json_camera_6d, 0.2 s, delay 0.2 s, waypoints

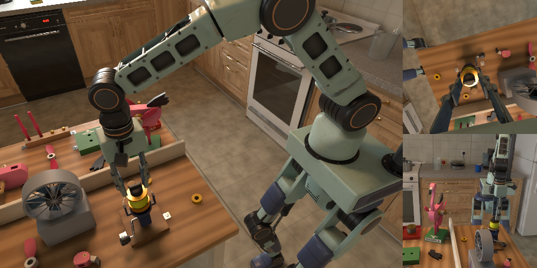R -176 130 701, 1 77 64, -87 32 -37, 46. Base. Camera 761, -1 -76 -65
{"arm": {"position": [-0.176, 0.130, 0.701], "rotation": [0.485, 0.555, -0.676, -0.874, 0.320, -0.365], "gripper": 0.046}, "base": [0.000, 0.000, 0.000]}

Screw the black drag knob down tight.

{"arm": {"position": [-0.176, 0.128, 0.702], "rotation": [0.985, 0.099, -0.142, -0.172, 0.631, -0.756], "gripper": 0.046}, "base": [0.000, 0.000, -0.001]}
